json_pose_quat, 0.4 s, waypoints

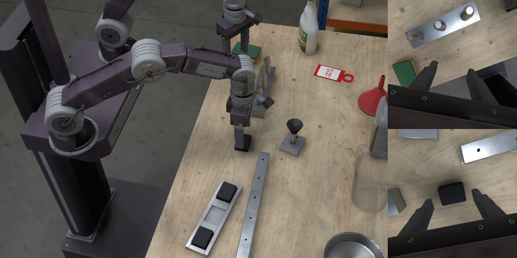R 518 0 55, 0 0 -100, 0 -100 0, 78. L 445 227 166, 0 0 -100, -58 -81 0, 59. Camera 759 -1033 1321, -23 61 -76, 96 28 -7
{"right": {"position": [0.518, 0.000, 0.055], "rotation": [0.000, 1.000, -0.002, 0.001], "gripper": 0.078}, "left": {"position": [0.445, 0.227, 0.166], "rotation": [0.001, -0.952, 0.305, 0.000], "gripper": 0.059}}

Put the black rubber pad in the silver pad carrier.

{"right": {"position": [0.518, -0.001, 0.022], "rotation": [0.000, 1.000, -0.002, 0.000]}}
